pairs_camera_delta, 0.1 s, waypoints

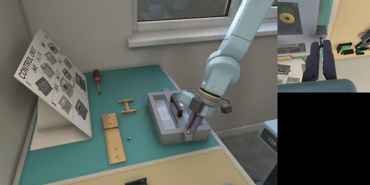R 162 107 581, -34 89 30, 50 44 -75, 7. Base. Camera 495, 1 -82 -57

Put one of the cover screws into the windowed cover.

position x=+0 y=+6 z=+4 grip=-7 | base forward=+0 left=+0 turn_left=+0.0
